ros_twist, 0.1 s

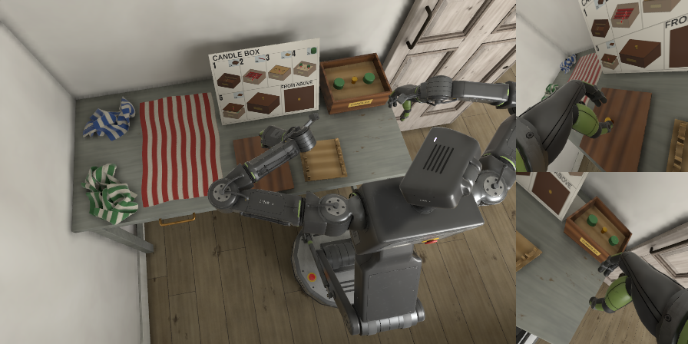R 401 -142 1011, -20 -2 -98, 97 10 -20, 55, tips 15 12 124, 24 82 126, 6 82 125, -10 40 66, -22 39 60. L 379 319 958, 4 3 -100, -72 -69 -5, 39, tips 15 -21 124, 24 -74 126, 6 -75 125, -10 -40 66, -21 -39 59. Base. Camera -146 454 2052, 36 -5 -93, -17 -98 -2

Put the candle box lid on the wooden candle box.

right_twist: {linear: {x: 0.000, y: 0.000, z: 0.000}, angular: {x: 0.00, y: 0.00, z: 0.00}}
right_gripper: {position: 0.055}
right_thumb: {thumb_x: 0.000, thumb_y: 0.000, thumb_z: 0.000}
right_index: {index_x: 0.000, index_y: 0.000, index_z: 0.000}
right_middle: {middle_x: 0.000, middle_y: 0.000, middle_z: 0.000}
right_ring: {ring_x: 0.000, ring_y: 0.000, ring_z: 0.000}
right_little: {little_x: 0.000, little_y: 0.000, little_z: 0.000}
left_twist: {linear: {x: -0.043, y: 0.117, z: -0.105}, angular: {x: -0.02, y: -0.02, z: 0.63}}
left_gripper: {position: 0.033}
left_thumb: {thumb_x: 0.001, thumb_y: -0.009, thumb_z: -0.005}
left_index: {index_x: 0.000, index_y: 0.000, index_z: 0.000}
left_middle: {middle_x: 0.000, middle_y: 0.000, middle_z: 0.000}
left_ring: {ring_x: 0.000, ring_y: 0.000, ring_z: 0.000}
left_little: {little_x: 0.000, little_y: 0.000, little_z: 0.000}
cmd_vel: {linear: {x: 0.000, y: 0.000}, angular: {z: 0.00}}
